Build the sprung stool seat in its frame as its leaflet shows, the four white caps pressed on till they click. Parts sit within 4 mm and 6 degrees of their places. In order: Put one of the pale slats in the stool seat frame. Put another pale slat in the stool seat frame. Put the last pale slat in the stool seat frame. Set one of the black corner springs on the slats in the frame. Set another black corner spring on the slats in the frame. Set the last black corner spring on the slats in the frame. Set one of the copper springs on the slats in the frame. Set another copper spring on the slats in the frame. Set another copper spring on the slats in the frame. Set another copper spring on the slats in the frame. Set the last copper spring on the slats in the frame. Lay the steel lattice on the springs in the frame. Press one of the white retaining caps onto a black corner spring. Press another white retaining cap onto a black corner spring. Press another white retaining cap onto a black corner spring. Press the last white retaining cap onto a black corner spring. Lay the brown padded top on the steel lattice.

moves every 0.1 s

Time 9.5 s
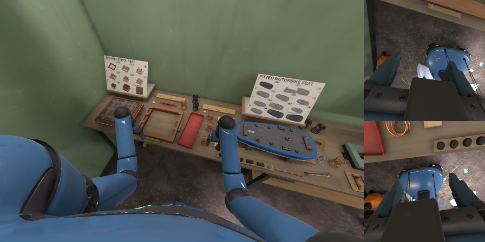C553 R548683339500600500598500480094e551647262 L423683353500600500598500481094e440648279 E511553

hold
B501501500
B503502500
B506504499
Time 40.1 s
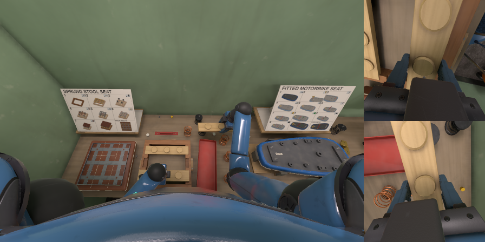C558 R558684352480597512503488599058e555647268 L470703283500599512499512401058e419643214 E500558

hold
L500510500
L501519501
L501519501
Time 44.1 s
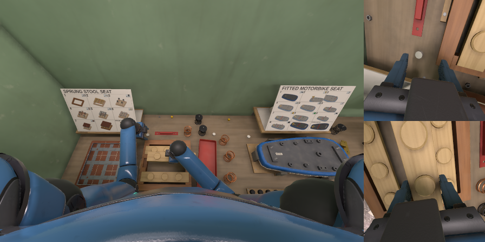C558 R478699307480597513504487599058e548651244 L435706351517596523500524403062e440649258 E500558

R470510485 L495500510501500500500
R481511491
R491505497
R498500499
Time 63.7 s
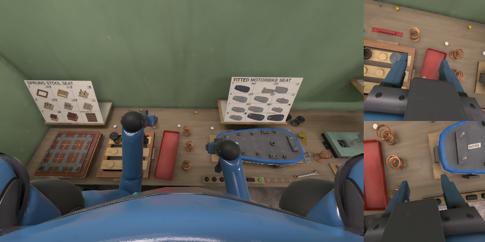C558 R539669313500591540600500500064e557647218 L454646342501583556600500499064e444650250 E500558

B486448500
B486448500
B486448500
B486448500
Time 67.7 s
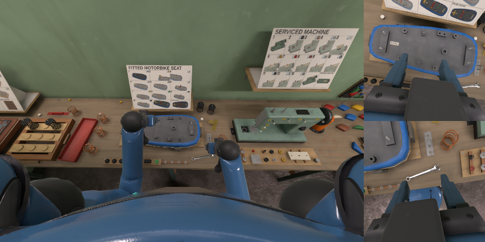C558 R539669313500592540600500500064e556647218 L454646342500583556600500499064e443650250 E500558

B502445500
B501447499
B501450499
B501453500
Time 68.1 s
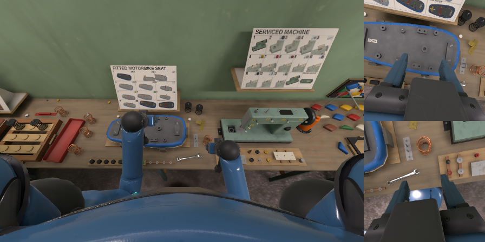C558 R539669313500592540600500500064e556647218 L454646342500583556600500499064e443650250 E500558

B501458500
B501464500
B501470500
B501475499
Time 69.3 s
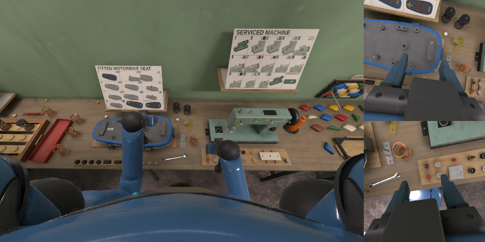C558 R539669313500592540600500500064e557647218 L454646342501583556600500499064e444650250 E500558

hold
hold
hold
B501499500
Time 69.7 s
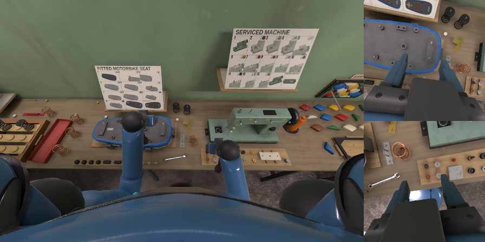C558 R539669313500591540600500500064e556647218 L454646342500583556600500499064e444650250 E500558

B506496499
B515492497
B521488496
B522488497
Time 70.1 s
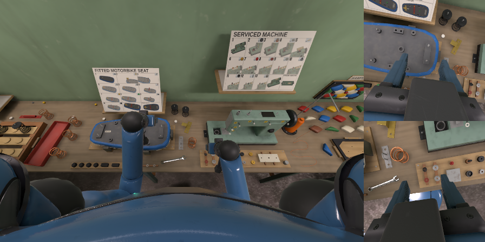C558 R539669314500591541600499500064e557647220 L454646342501582557600500499064e444650251 E500558

B516491498
hold
hold
hold
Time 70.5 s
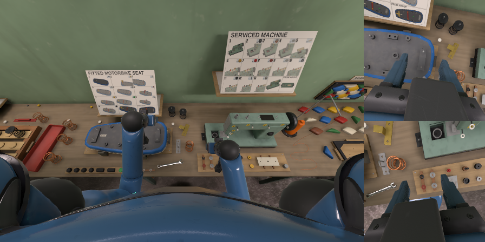C558 R538669312500592540600500500064e555647216 L454646341500583556600501499064e443650248 E500558

hold
hold
hold
hold
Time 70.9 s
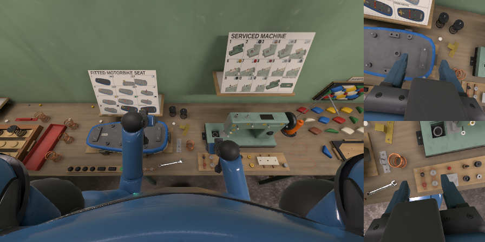C558 R539669313500591540600500500064e556647218 L454646342501583556600500499064e444650250 E500558

hold
hold
hold
R499500499 L499500499
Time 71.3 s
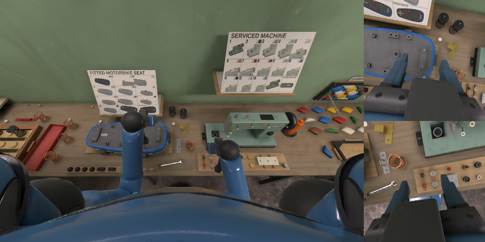C558 R539669313500591540600500500064e557647219 L454646342501583556600500499064e444650250 E500558

R501506501e500506500 L501506501e500506500
R501515502e500515500 L501515502e500515500
R500521501e500520500 L501521501e500520499
R500523500e500520498 L500523500e500521498
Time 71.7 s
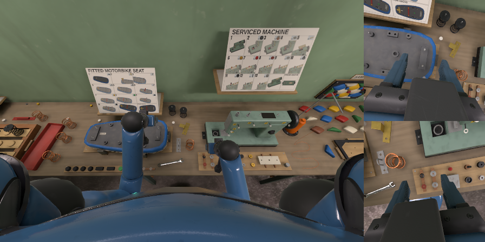C558 R539669313500592540600500500064e556647218 L454646342500583556600500499064e443650249 E500558

R500523499e500520498 L499522499e500520498
R500518499e500520500 L499518498e500520501
R500510499e500517502 L500510499e501516504
R500503500
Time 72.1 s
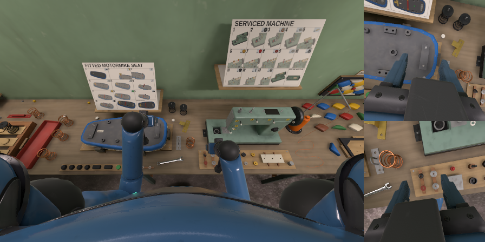C558 R539669313500591540600500500064e557647218 L454646342501583556600500499064e444650250 E500558

hold
hold
hold
hold
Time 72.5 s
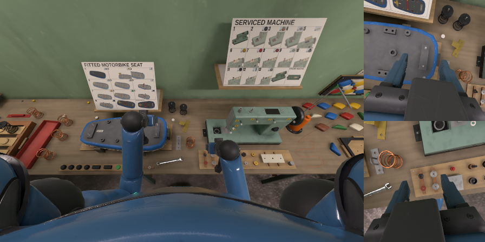C558 R539669313500591540600500500064e556647218 L454646342501583556600500499064e444650250 E500558

R494505512500499500512
R488510526501498500500
R484512537502497500500 L500501501
R481513543502496500500
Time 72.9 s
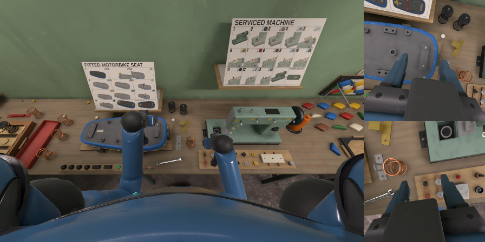C558 R534673323499591542600500503064e555649227 L454646342500583556600500499064e444650250 E500558

R479512545502495500500
R478510545502495501500
R479509545502496501500
R479508546502496500500
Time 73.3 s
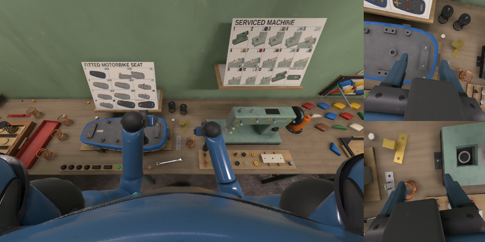C558 R525678343496590544600500510076e549651245 L454646342500583556600500499064e444650250 E500558

R478507547502496500500
R478506547502496501500
R478505546502495501500
R479504546502495500500
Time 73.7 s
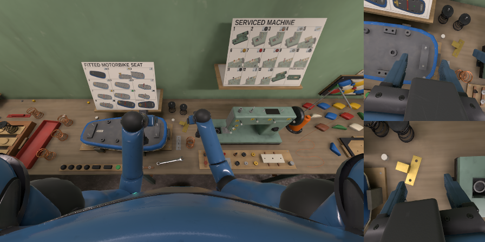C558 R515681364493589545599500516076e543648264 L454646341500583556600500499064e444650250 E500558

R479504547502496501500
R478504547502496501500
R479504546502495501500
R480505544502496501500
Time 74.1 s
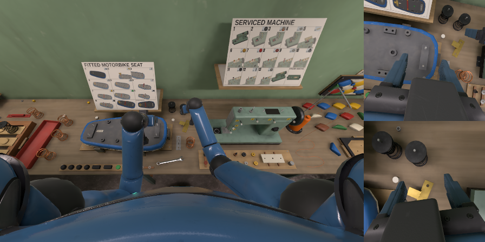C558 R505683385489588547597500523076e537640282 L454646342500583556600500499064e444650250 E500558

R485508535502497500500
R490510524502497500500
R495507512
hold
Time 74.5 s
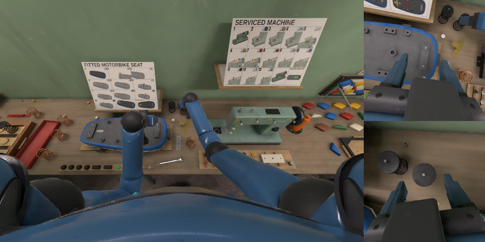C558 R500687396487587548596500526076e534634292 L454646341500583556600500499064e444650249 E500558

hold
hold
R499507505
R498515509
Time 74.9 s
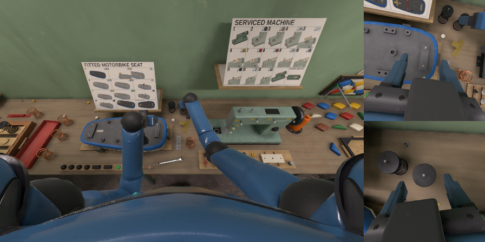C558 R500688398487587548596500526076e533633294 L454646342500583556600500499064e444650250 E500558

R498517510
R498516510
R498514509
R498512507
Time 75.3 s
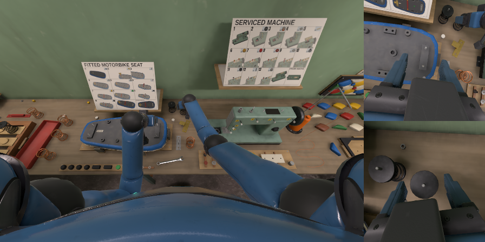C558 R499696402487587548596500526076e531628299 L454646341500583556600500499064e444650249 E500558

hold
R500501500
hold
R500500500500500500460
R500500500500500500460
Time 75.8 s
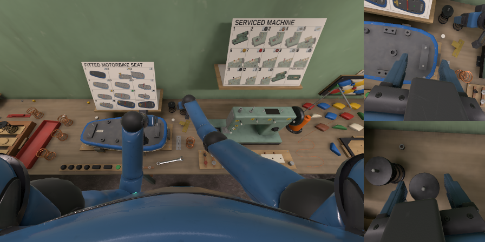C558 R499697403487587548596500526076e531626301 L454646342501583556600500499064e444650250 E500558

R500499500500500500460
hold
hold
R500500500500500500460
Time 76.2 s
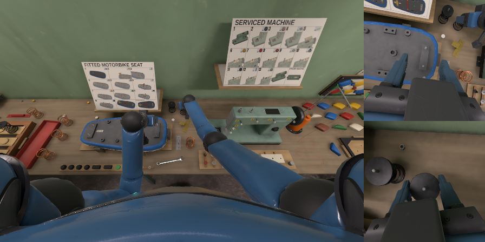C558 R499697403487587548596500526054e531626301 L454646342501583556600500499064e444650250 E500558

R500500500500500500490
R500500500500500500490
R500500500500500500490
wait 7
L500499501
hold
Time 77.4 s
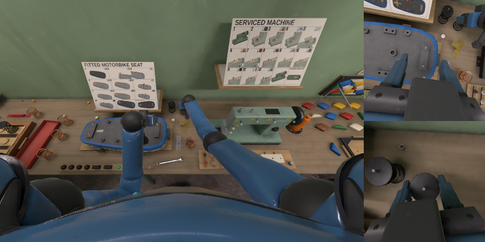C558 R499697403487587548596500526054e531626301 L454646342501583556600500499064e444650250 E500558

hold
hold
R501489493 L505508509500500500512
R504478485 L511517520499500500500
R510474474 L515521529
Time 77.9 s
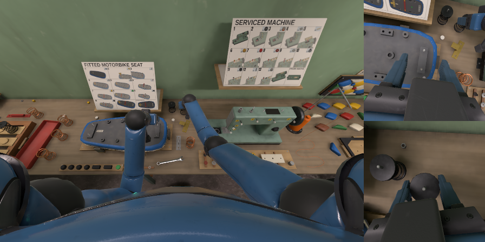C558 R500693400487587548596500526054e533631296 L456649346501583556600500499071e445650252 E500558

R516475465 L518523535499500500500
R521480459 L519522538499499500500
R522484458 L519521539499499500500
R523488458 L519520540499500500500
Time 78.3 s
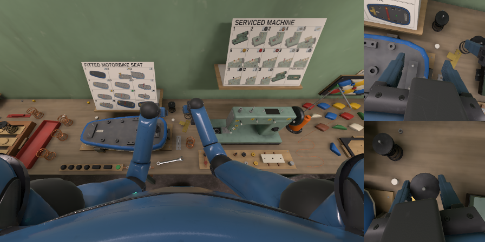C558 R508683383487586549596500526054e539642278 L464660363500584554600501500076e448648263 E500558

R525490458 L519519541
R526492458 L519519542499500500500
R527493458 L518519541
R528493459 L517520541499500499500
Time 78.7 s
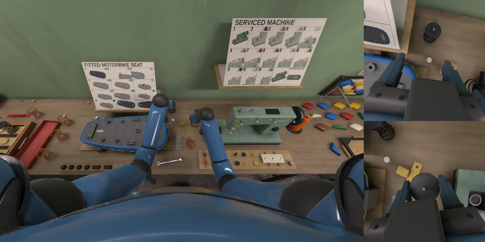C558 R519679364487586548596500526054e546649260 L472669382500585552600501500076e452643278 E500558

R529494460 L516522540499500499500
R530495461500501500500 L513527537499500500500
R530495463 L510530533
R526496470 L506527524500499500500
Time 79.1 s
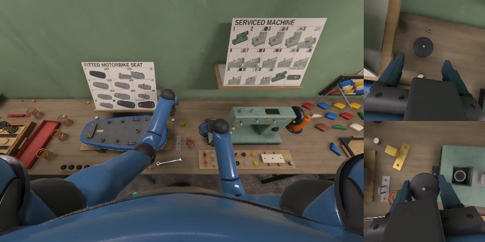C558 R532677347487586549597500526054e550651243 L478681398500586550600500500076e457634292 E500558

R519497479 L502522515
R510499489 L500513507500500499500
R503500496
hold
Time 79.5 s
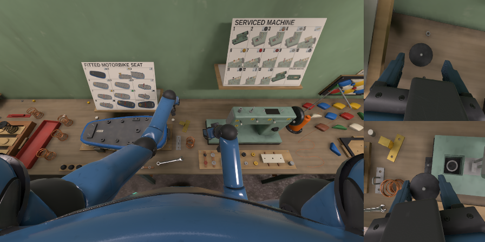C558 R538676341487586549597500526054e551650237 L479687403500587550600500501076e457631296 E500558

hold
hold
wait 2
R501499500
hold
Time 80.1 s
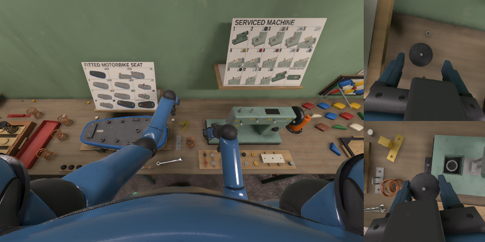C558 R538676341487586549597500526054e551650237 L479687403500587550600500501076e457631296 E500558

hold
hold
L498507504
L496514508
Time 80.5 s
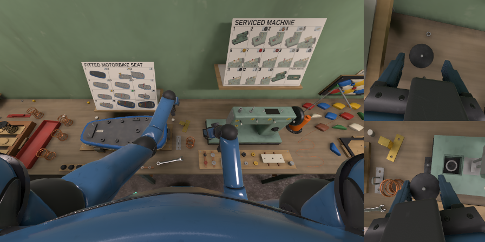C558 R538676341487586549597500526054e551650237 L478689404500587550600500501076e457631297 E500558

L495517509
L496516509
L498515508
L500512507
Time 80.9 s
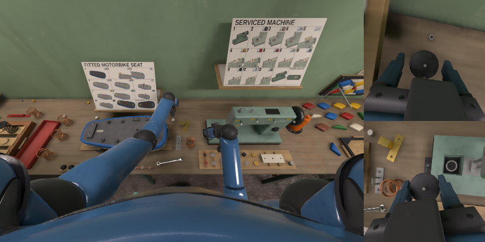C558 R538676341487586549597500526054e551650237 L477697408500587550600500501076e458626303 E500558

L501506504
L500501501
hold
L500500499500500500460
L500500499500500500460
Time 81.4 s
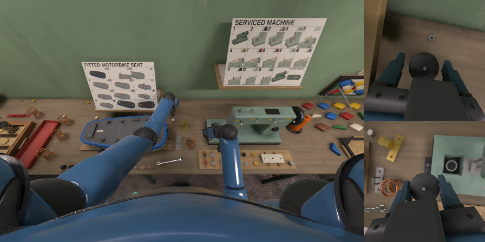C558 R538676341487586549597500526054e551650237 L477698408500587550600500501076e458624305 E500558

L500500499500500501460
L500499500
hold
L500499500500500500460
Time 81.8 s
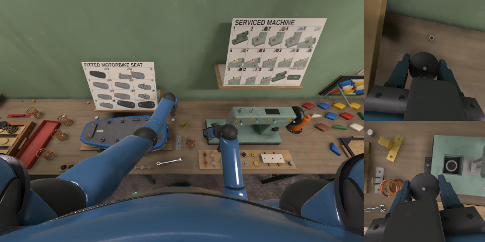C558 R538676341487586549597500526054e551650237 L477698408499587550600501501055e458624305 E500558

L500500500500500500490
L500500500500500500490
L500500500500500500490
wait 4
L500488493
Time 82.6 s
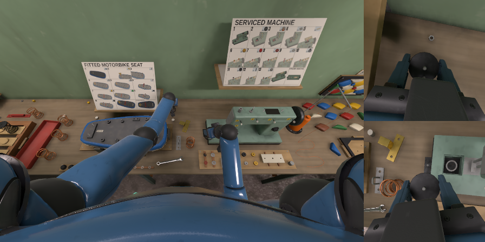C558 R538676341487586549597500526054e551650237 L477698408499587550600500501055e458624305 E500558

L499474484
L499464477
R500499499 L498457473
L495456470
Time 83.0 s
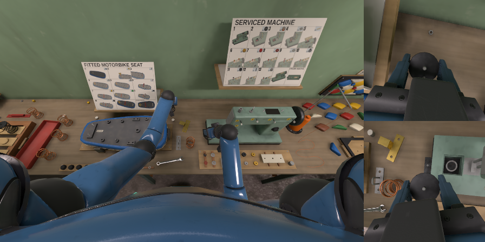C558 R538676341487587548597500526054e551650237 L476683399499587550600500501055e456634292 E500558

L493458469
L490460468
L486462467
L481467465
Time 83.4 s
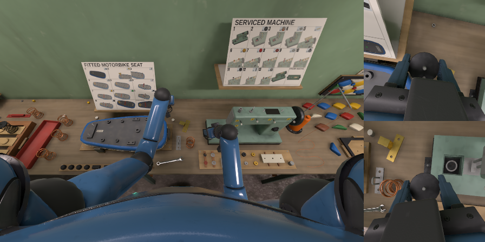C558 R538676341487587548597500526054e551650237 L472665385500586550600500500055e453641282 E500558

L476472463
L472480461
L468489461
L465499463
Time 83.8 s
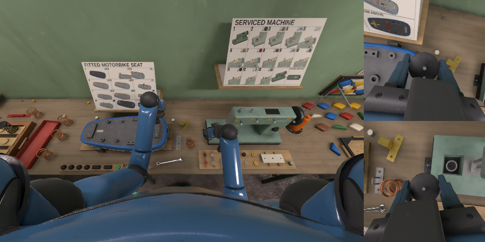C558 R538676341487586549597500526054e551650237 L460656368500586550600500500055e448646271 E500558

L464507466
L470511473
L479511481500500500500
L489507490
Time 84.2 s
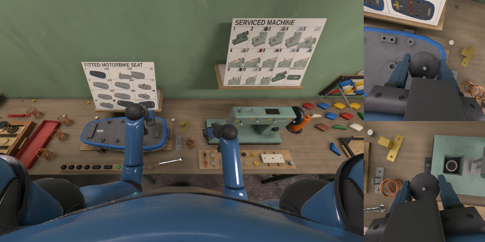C558 R538676341487586549597500526054e551650237 L447660356500587550600500500055e444649257 E500558

hold
L500500500
hold
L500499500
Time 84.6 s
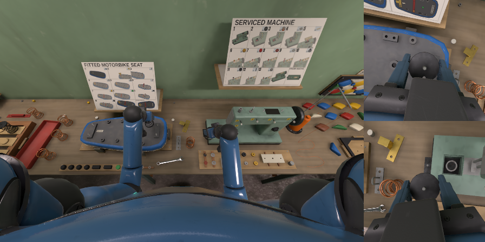C558 R538676341487587549597500526054e551650237 L446661355500587550600500500055e443649256 E500558

R500495499e500495501 L500495500e500495501
R500487499e500488501 L500487500e500487501
R500480500e500482501 L500480499e500481501
R500475500e500480502 L500475499e500479502
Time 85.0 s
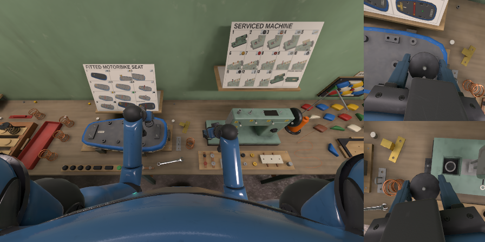C558 R538676341487586549597500526054e551650237 L446660355500587550600500500055e443649256 E500558

R500474499e500480502 L500474499e500479503
R500479499e500480501 L500478500e500480502
R500481500e500480501 L500481500e500480500
R500480500e500480501 L500481500e500480500
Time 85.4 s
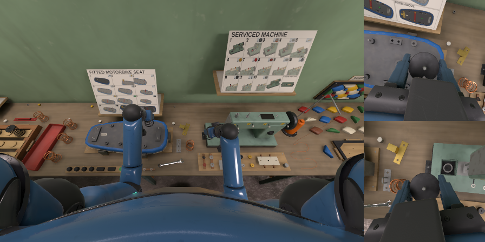C558 R538674341487587548597500526054e551650237 L446659355500587550600500500055e443649257 E500558

R500480500e500480500 L500481499e500480500
R500483500e500480499 L500483499e500480498
R500490499e500483498 L500489500e500483497
L500496500
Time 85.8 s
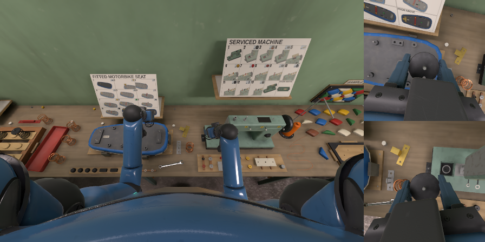C558 R538676341487587548597500526054e551650237 L446661355500587550600500500055e443649256 E500558

hold
hold
hold
hold
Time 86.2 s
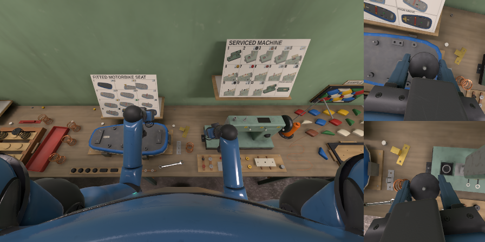C558 R538676341487587548597500526054e551650236 L446661355500587550600500500055e443650256 E500558

B500501500
B499506500
B498513500
B496521500
